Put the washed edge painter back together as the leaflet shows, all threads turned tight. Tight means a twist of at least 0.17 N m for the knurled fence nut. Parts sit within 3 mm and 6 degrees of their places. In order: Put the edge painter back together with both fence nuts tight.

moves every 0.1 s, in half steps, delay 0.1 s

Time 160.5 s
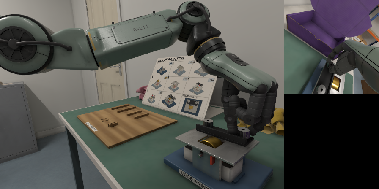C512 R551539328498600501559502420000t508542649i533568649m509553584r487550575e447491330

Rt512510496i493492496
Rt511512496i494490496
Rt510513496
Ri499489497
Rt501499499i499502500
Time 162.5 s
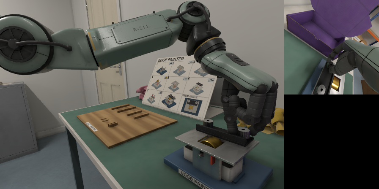C512 R551539328498600502559502420001t509541649i532570649m509553584r487550575e447491330

Rt512511496i494491496
Rt511513496i495490496
hold
Rt502500499i498501500
Rt501497499i499504500
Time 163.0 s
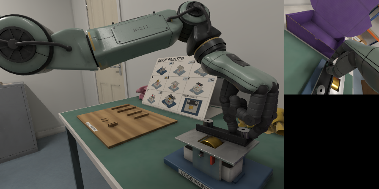C512 R551539328498600501559502420007t521537649i522574649m509553584r487550575e447491330

Rt500496499i499505500
Rt496497500i502503500
Rt489500500i509500500
Rt484505500i514495500
Rt485509500i514492500
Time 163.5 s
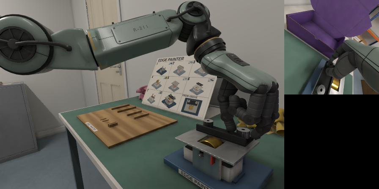C512 R551539328498600501559502420013t517533648i524578650m509553584r487550575e447491330

Rt493509500i508492500
Rt502510499i499490498
Rt508512499i494488497
Rt509512498i493488496
Rt510507499i495493497
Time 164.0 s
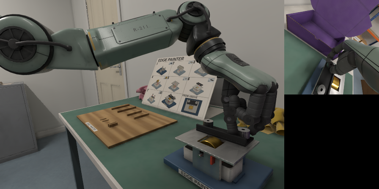C512 R551539328498600502559502420000t506544648i535567649m509553584r487550575e447491330

Rt510507499i495493497
Rt512507498i495493497
Rt512508497i494493496
Rt512509496i493492496
Rt512511496i494491496
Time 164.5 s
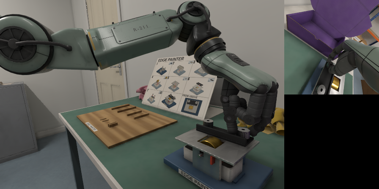C512 R551539328498600501559502420003t511540649i531570650m509553584r487550575e447491330

Rt511512496i495490496
Rt509514496
Rt507514496
Rt501498499i498503500
Rt500495499i498505500
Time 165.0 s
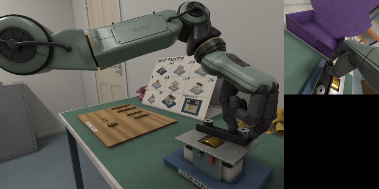C512 R551539328498600501559502420007t521537649i522574649m509553584r487550575e447491330

Rt499496500i500505500
Rt492498500i506502500
Rt486503500i513497500
Rt483508500i515493500
Rt489509500i511491500
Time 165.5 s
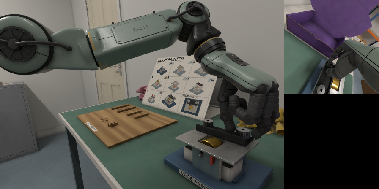C512 R551539328498600501559502420013t514534648i527578650m509553584r487550575e447491330

Rt498510500i502491499
Rt506512499i496489498
Rt509513498i493488496
Rt511508499i495492497
Rt510507499i495493497
